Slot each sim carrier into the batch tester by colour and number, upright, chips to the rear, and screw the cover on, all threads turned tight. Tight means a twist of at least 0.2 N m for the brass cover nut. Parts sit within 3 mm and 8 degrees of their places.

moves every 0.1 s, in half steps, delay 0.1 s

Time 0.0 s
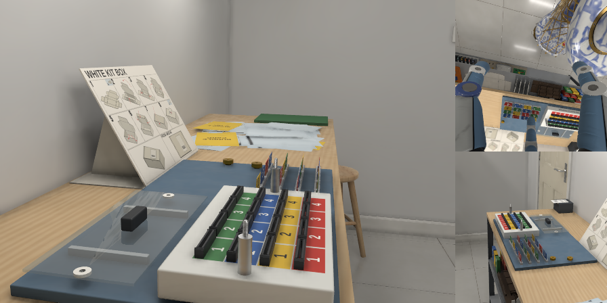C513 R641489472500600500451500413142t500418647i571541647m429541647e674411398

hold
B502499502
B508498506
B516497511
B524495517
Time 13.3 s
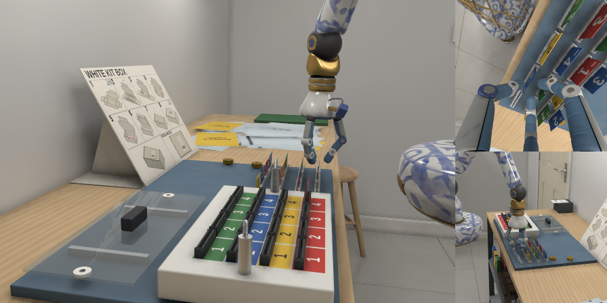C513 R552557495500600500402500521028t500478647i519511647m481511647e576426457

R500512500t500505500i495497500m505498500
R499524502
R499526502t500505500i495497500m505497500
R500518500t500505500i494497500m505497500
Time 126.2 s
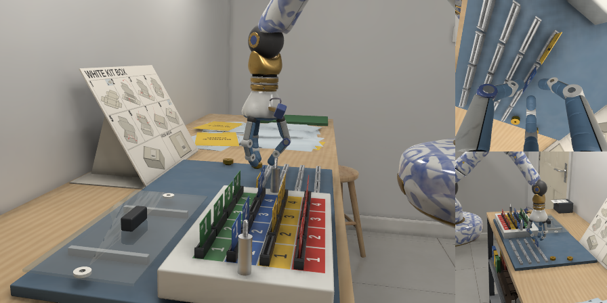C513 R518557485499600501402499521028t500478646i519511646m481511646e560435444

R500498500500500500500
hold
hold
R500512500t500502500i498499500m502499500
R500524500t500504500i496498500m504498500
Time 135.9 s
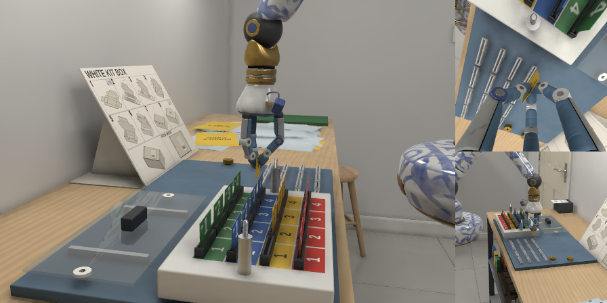C513 R515551465499600501402499521000t500492646i506504646m494504646e564430434

R496452415
R495472405e528484450
R494486400
R495492398
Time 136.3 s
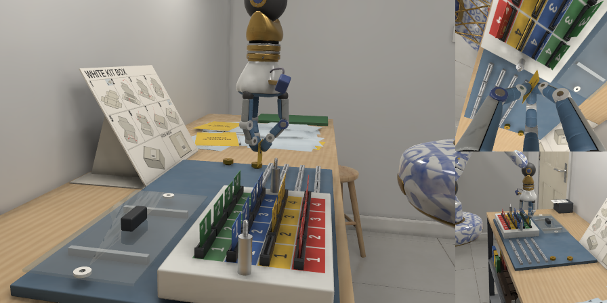C513 R514540445498600501402498521000t500492646i506504646m494504646e572424424

R495492398
R495492398
R496494396
R496494396
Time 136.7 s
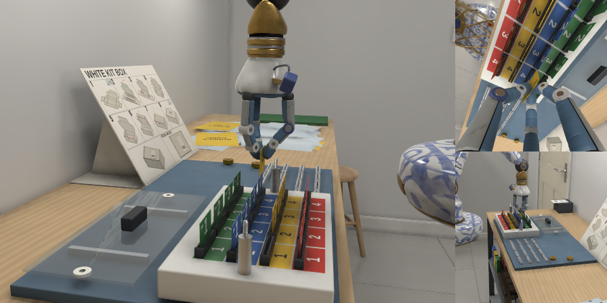C513 R513539425499600501402498521000t500492646i506504646m494504646e576424415

R494492400
R496492401
R495494398
R495496398e503516455
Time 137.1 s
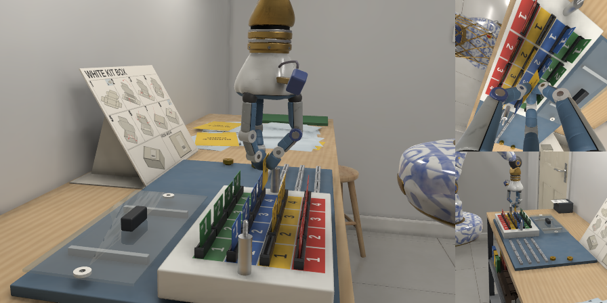C513 R512537399498600501402498521000t500492646i506504646m494504646e578425407

R495500407498500499500e501520456
R497512420e494522463
R498534445e486524471
R498550470i489491493e480524477
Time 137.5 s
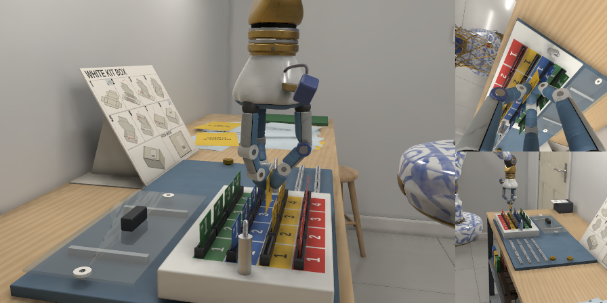C513 R512539379499600500402499521000t500492646i506504646m494504646e578429397

R499544489e481520486
R499530498e488512492
R499514502
R499504502
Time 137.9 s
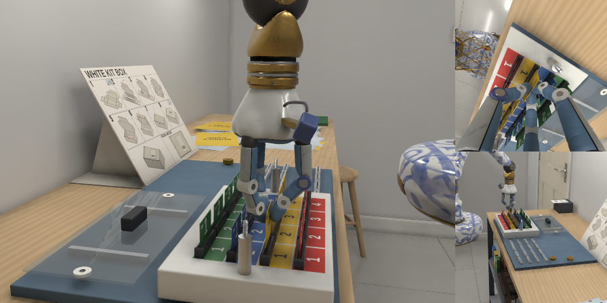C513 R512547377499600500402499521000t500492646i506504646m494504646e574434393

hold
hold
hold
R502504501
R502510501
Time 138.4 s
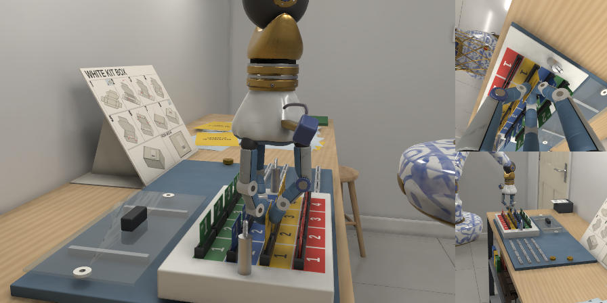C513 R511548377498600500402499521000t500492646i506504646m494504646e574434393

R500514500
R500516500
R500516500
R500518500
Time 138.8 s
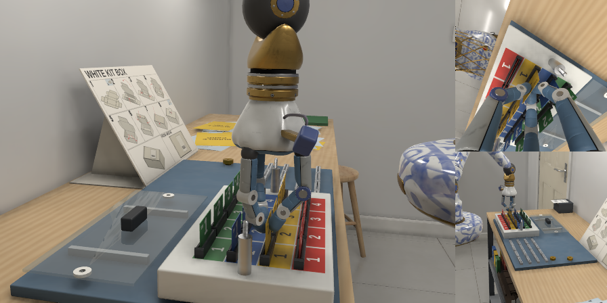C513 R512550377498600500402499521000t500492646i506504646m494504646e573435392

R500514500
R500510500t500510495i490491492m513491491
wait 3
R500504500t500505498i495495497m506495496
R500502500t500500499i499500500m500500501
Rt500499500i501500500m499500500
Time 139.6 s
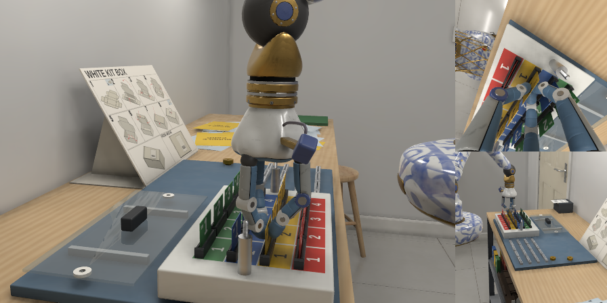C513 R511552377498600500402499521000t500492646i506504646m494504646e572436392

Rt500499500i501501500m499501500
R499502502t500498500i502501499m498501499
Rt500497500i502501500m498501500
R500498500t500491500i508504500m492504500
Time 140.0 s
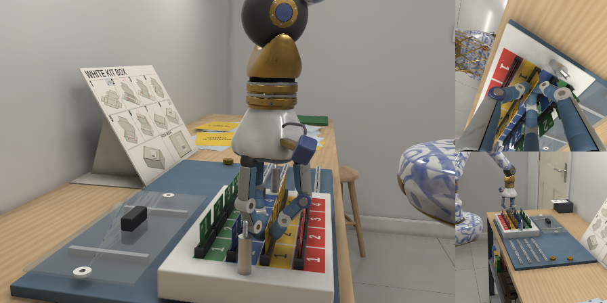C513 R511553377499600500402499521004t500489646i508505646m492505646e572436392

R500496500t500486500i513507501m487507501
R498486501t500483500i516509500m483509500
R494474505t500487500i513507500
R486458512500498500500m491505500
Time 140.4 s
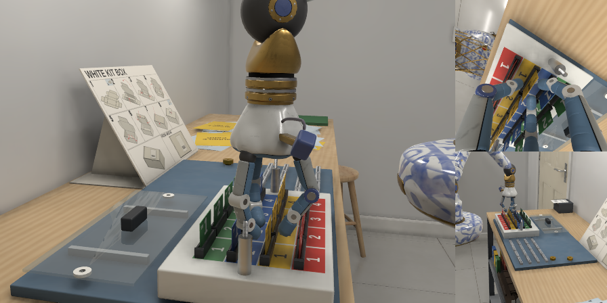C513 R511551377498600500402499521034t500474646i521512646m479512646e572436392

R469450526500492500500i504502500
R447464545500474500500
R431486557502456501500
R423504562502442501500
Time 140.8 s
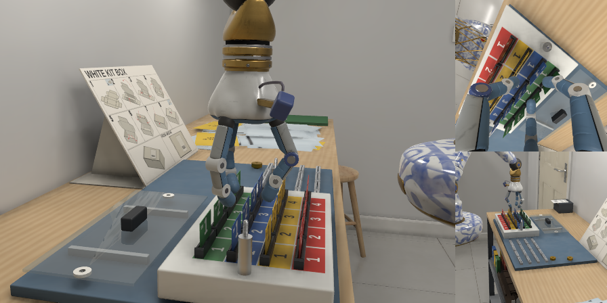C513 R504543383498600500401498512045t500469647i526515646m473515646e571434397

R422514564500434500500
R420520566500430500500
R420522566499430502500
R422522564499434502500
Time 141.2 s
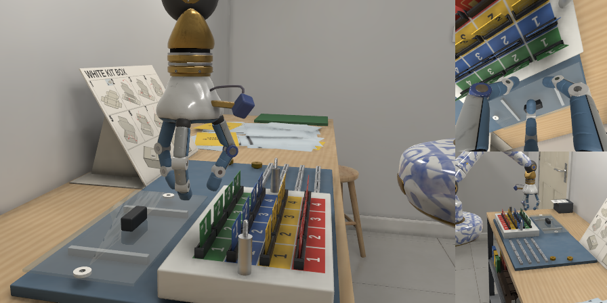C513 R485546398500600501410500457046t500469647i526515646m473516646e557442406

R425524563499440502500
R433532557501460502500
R444538546501480502500
R465534527499492502500
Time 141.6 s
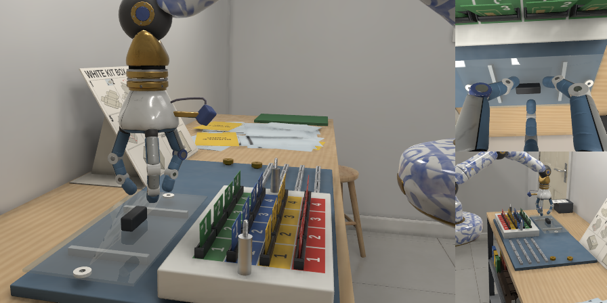C513 R469552411500600501432501427046t500469646i526515646m473516646e545455417

R484528512
R495514503
R500504500
hold
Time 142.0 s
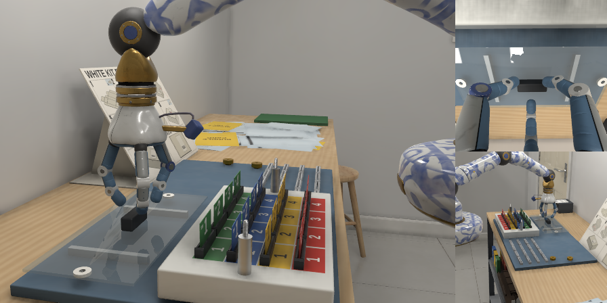C513 R465557414499600501433500426046t500469646i526515646m473516646e541463419

hold
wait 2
R497498497
R491498495
hold
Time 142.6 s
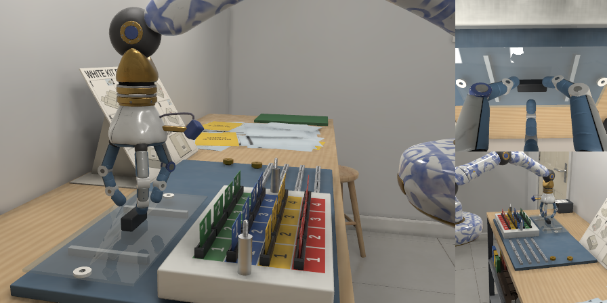C513 R465557414499600501433500426046t500469646i526515646m473516646e541463419

hold
hold
R500518500t500505500i496498500m504497500
R500534500t500511500i491495500m509495500
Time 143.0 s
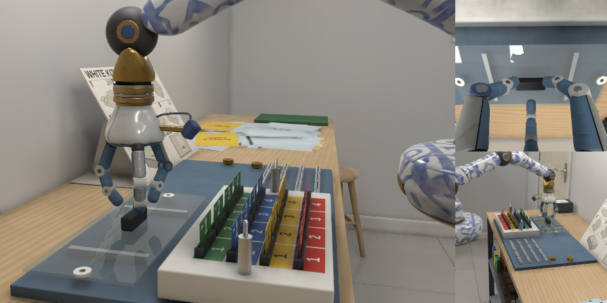C513 R464557413499600501433500426046t500469646i526515646m473516646e540464419

R500532500t500512500i490494500m510494500
R500522500t500501500i498499500m502499500
R499512502t500501498i497498498m503498498
Rt500502498i496498497m505497497
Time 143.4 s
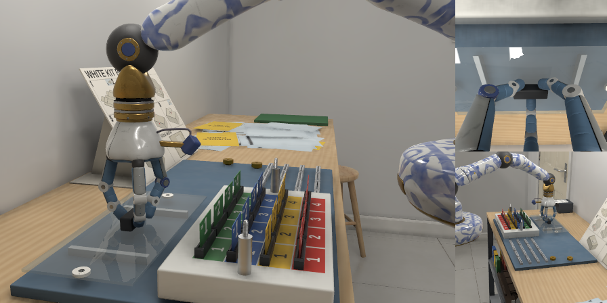C513 R464563413499600501433500426028t500479647i519510647m480511647e539467419

Rt500506499i494497498m506496498
Rt500504500i495498499m505497499
Rt500504499m506496498
Rt500504498i495498498m508495497
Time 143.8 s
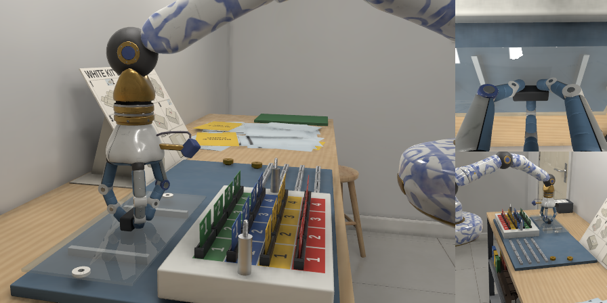C513 R464564413499600501433500426026t500480646i517509645m481511646e539468419

Ri495499498
R500498500t500505498i494499498m509495496
R500492500
R500480500e507490492
R500464500t500504499
R502450499i493500498m509494496
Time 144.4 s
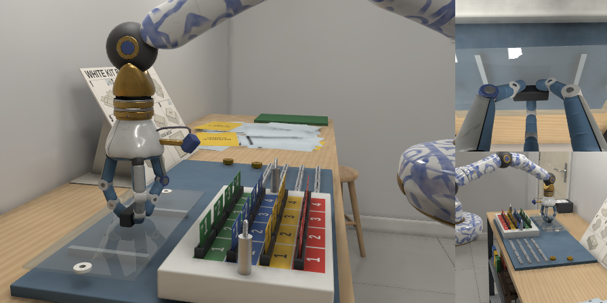C513 R464561413499600501433500426024t500481645i517508645m481511646e539467418

R504434499
R509420498t500505498i492499497m510493495
R523422494t500506497i492499497m512493494
R540434491i492496496m511494495
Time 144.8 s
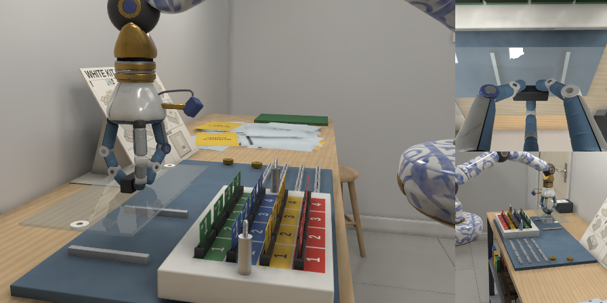C513 R466546413499600501433500426024t500481646i516508645m481511646e543459418

R560454487
R574472483
R583486481i493499497m511493495
R585496480
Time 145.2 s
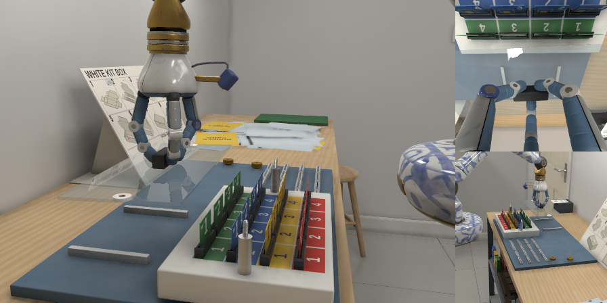C513 R479538410498600500433499426021t500482645i515506644m481511646e553443417

R585500482i493501498m511492495
R585498482
R583498481
R580498482m512492494
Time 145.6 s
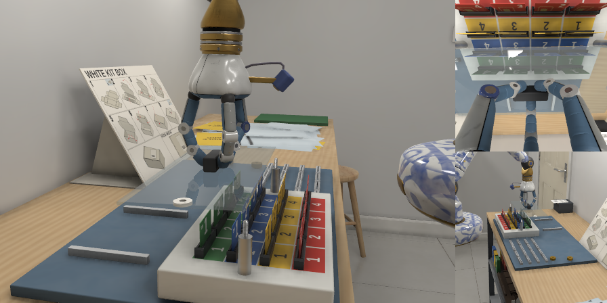C513 R498538406498600500433499426021t500482645i514507644m480511647e565431416

R572498484
R558500488
R536504492i493501498
R518506497
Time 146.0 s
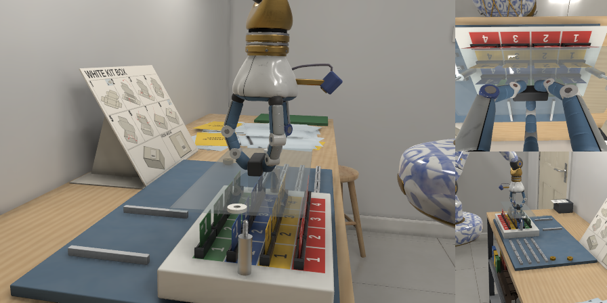C513 R513538403499600500433499426021t500482645i514507644m480511647e575424416

R507506498
R502500499
hold
hold
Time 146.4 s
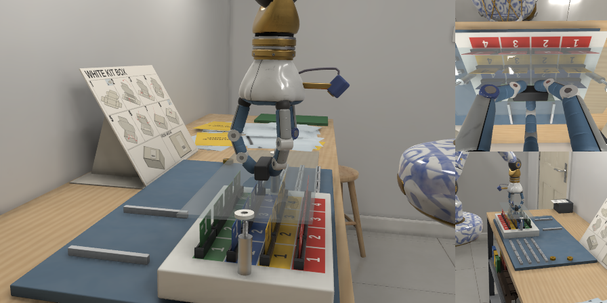C513 R514539403499600500433499426021t500482645i514507645m480511647e576424415

hold
R502502501501498504500
R504504499500498506500
R504504499i494498497m512494495e505498491
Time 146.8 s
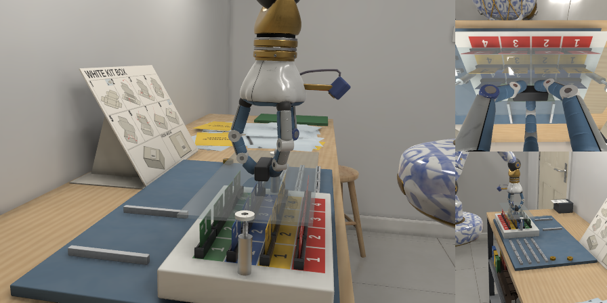C513 R514540403497600500433498426021t500482645i514507645m480511647e576423415

R500506500499500502500e500502492
R500508500
R502508501
Rm511493495
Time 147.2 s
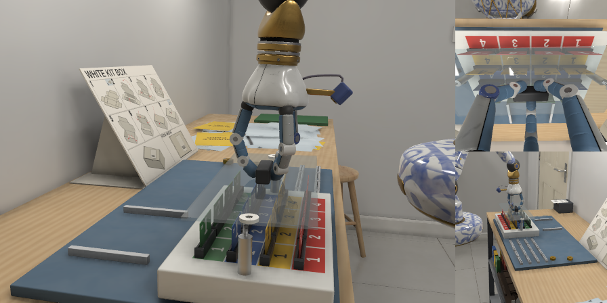C513 R515541403496600500433497425021t500483644i514506644m481511646e577423414

hold
R500506500i494500498
hold
hold
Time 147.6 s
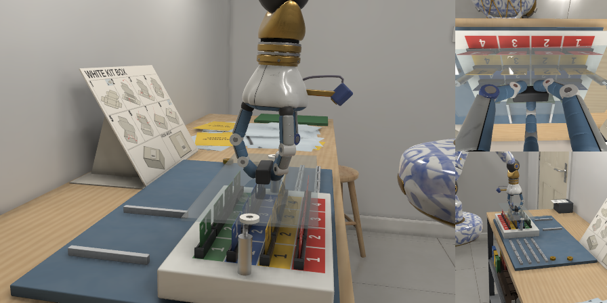C513 R515541403495600500433497425020t500483644i514505644m481511646e577423414

R501504498501504498500
R501502498501506498500
R501504498
R501506498i494502498m511493495
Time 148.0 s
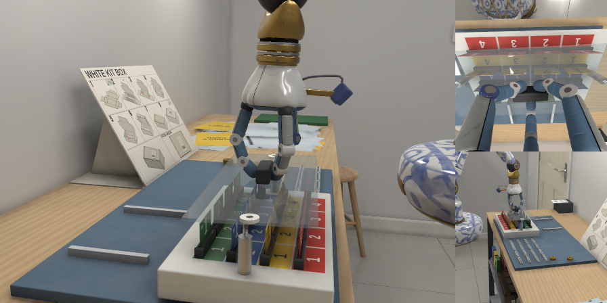C513 R514541403496600501432498427020t500483644i514505644m481511646e577424414

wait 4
Ri494504499m511493495
hold
hold
R501504498500504500500
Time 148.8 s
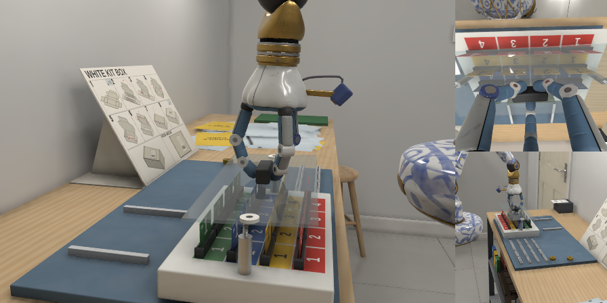C513 R514541402496600501432497427020t500483644i514505643m480510646e576424414

R501502498500506500500
R501504498
Ri493505499m511492495
R501506498
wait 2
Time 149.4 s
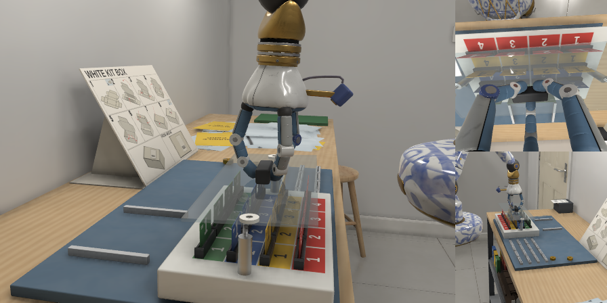C513 R514541402495600501430497429019t500484644i513504643m480510646e577424413

Ri493506499
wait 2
R501504498501504498500
R499502498501506498500i493507499
R498504499498504499500
R498506499
R498506499500502500500m511491495
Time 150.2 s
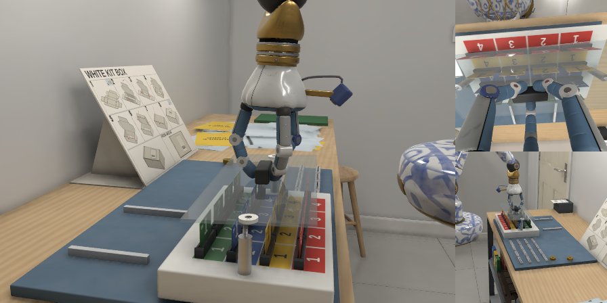C513 R514541402496600501428497430019t500484644i514504644m480511646e576424413

R499506498
R499506496
R501504496
R503504497
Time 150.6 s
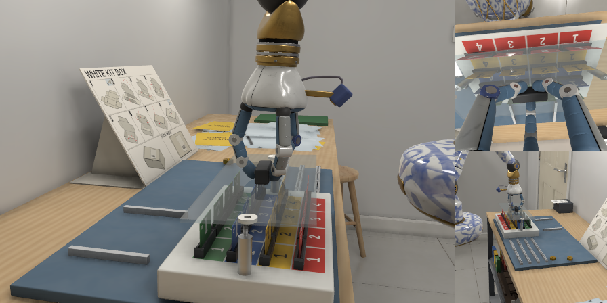C513 R514541402495600500428497431019t500484644i513504643m480510646e576424413

hold
R504504499
R504504501
Rm512491494
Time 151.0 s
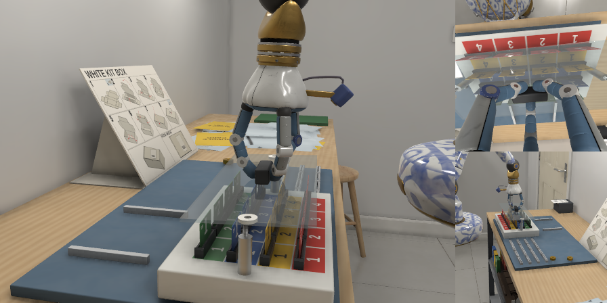C513 R514541402495600500428497431019t500484644i513504643m480511646e577424413

R501506502
hold
R499504502
R498504501
hold
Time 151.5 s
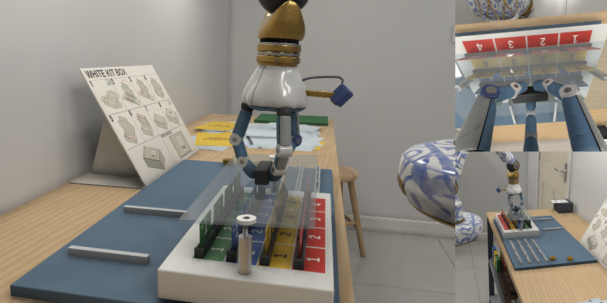C513 R514542402496600500428497431019t500485644i513505644m480511646e577424413

R501500498
hold
hold
hold
hold
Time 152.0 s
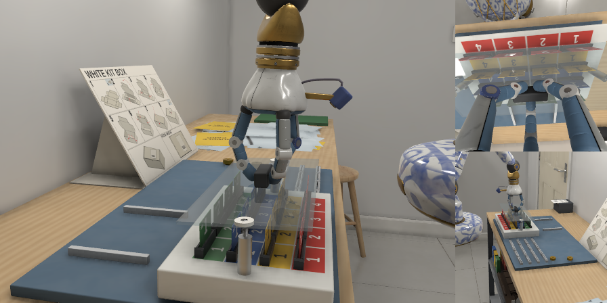C513 R514542402496600500428497431019t500485644i513505644m480511646e576424413

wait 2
R500504500
R502512501
R500514500
R500512500t500502500
R500508500
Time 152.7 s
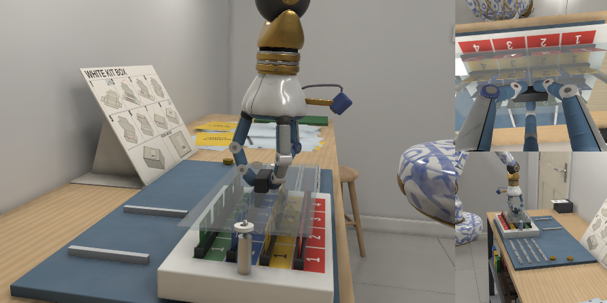C513 R514545402496600500428497431019t500485644i513505644m480511646e575425413

R500504500
Rt500502499
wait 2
R500502500t500501499i497502499m506495497
R500500500t500500501i499500500m501500500
R500498500t500499500i501501500m499500500
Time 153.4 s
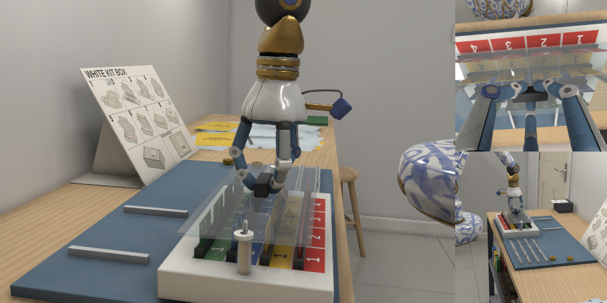C513 R514546402496600500428497431019t500485644i513505644m480511646e574425412

R500496500t500498500i502502500m499501500
R499484502t500497500i502502500m498501500
R501470502t500497500i503503500
R501452511t500490501i509507502m494504500
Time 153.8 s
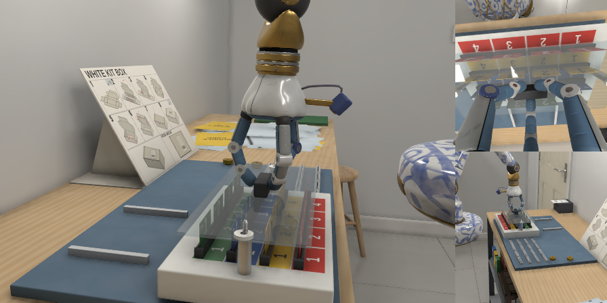C513 R514543402496600500428497431025t500482645i516506644m477512647e575425413

R501442523t500490501i509508502
R503456551501498498500t500491501m497502500
R504480576m501500500
R505500595t500498501i502502501m501499500
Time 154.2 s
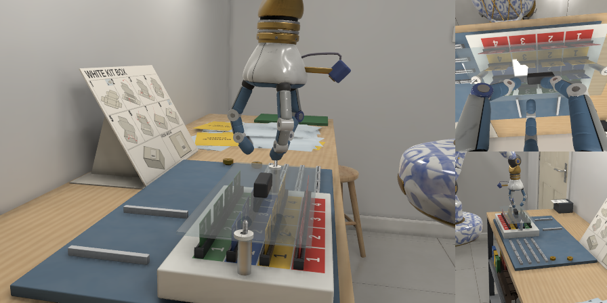C513 R515533410496600500428497430042t500472646i524514646m473515647e581421417

R504508606m501500500
R505510608501500498500
R505512608
R506512606
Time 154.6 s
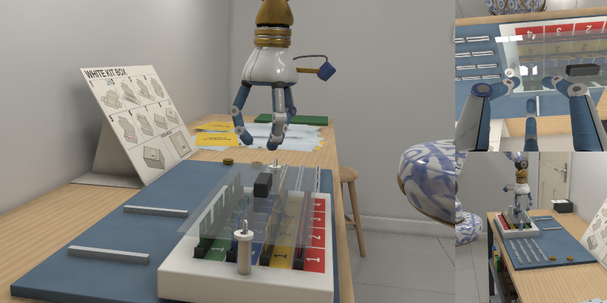C513 R516535434497600500428498430044t500470647i526515647m474515647e580420426

R505510608
R505510608502498501500
R505512608e480514534
R506512606501500498500
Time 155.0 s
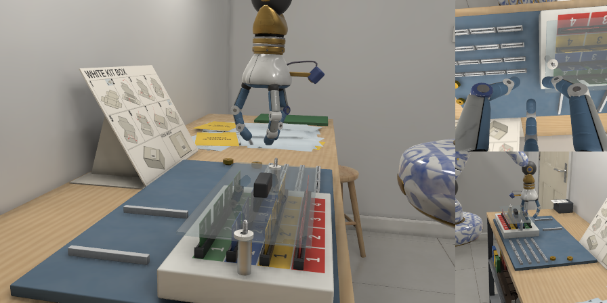C513 R517538458497600500429498430044t500470647i526515647m474515647e577421435

R506510606
R505510610
R505510608502498501500
R506510606
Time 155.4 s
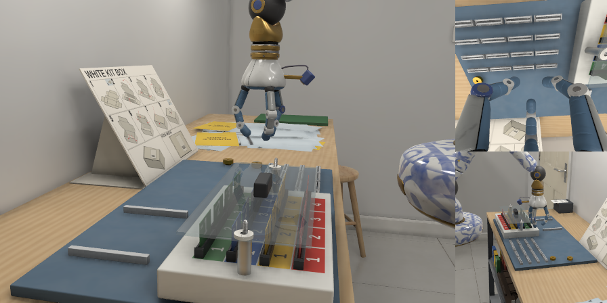C513 R518540482499600500429499430044t500470647i526515647m474515647e572426444

R505510608
R505512608
R506518606
R506534598502500499500
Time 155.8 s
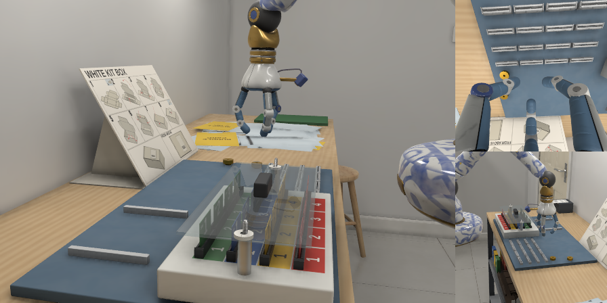C513 R519543506499600500430500429044t500470647i526515647m474515647e568432457

R505554587
R503572561
R500578534e474552532
R498562512
